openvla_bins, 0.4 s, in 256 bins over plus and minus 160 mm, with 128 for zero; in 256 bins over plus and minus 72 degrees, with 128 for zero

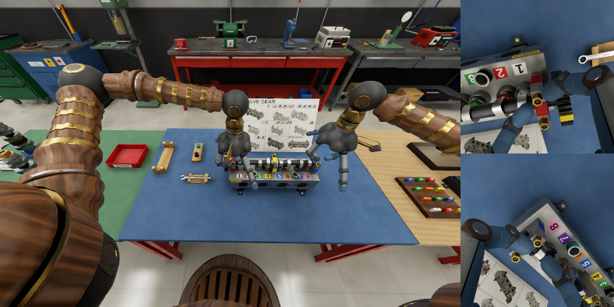R 382 26 646, 0 66 75, -100 6 -5, 21, tips 0 -20 163, 145 0 158, 0 20 163, -146 0 158. L 15 41 667, 0 66 75, -85 39 -35, 21, tips 0 20 163, 146 0 158, 0 -20 163, -146 0 158. Base. Head 10 48. Camera 690, 0 -66 -75

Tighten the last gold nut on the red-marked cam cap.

128 134 133 128 125 125 27 128 128 128 128 128 128 128 128 128 128 128 128 128 128 128 128 128 128 27 128 128 128 128 128 128 128 128 128 128 128 128 128 128 128 128 128
